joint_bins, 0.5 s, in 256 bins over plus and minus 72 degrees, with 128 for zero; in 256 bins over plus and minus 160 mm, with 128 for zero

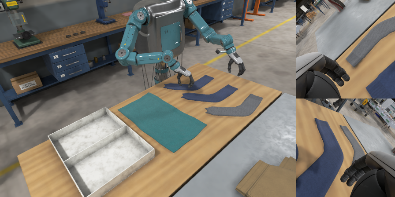R joints 35 50 -44 109 50 -58 11, 475 -222 914, 0 0 -100, 84 54 0, 40, tips 15 21 124, 21 74 125, 4 77 125. L joints 47 11 -38 75 12 -73 34, 610 128 913, 0 0 -100, -100 0 0, 53, tips 15 -13 124, 21 -81 125, 4 -81 125. Torso joints 371. Base. Camera 1220 -1058 1594, -67 48 -57, 63 77 -8

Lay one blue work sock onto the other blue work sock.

121 116 121 118 113 137 129 132 129 128 128 128 128 128 128 128 128 128 117 124 101 120 148 132 147 128 128 128 128 128 128 128 128 128 128 128 128 128
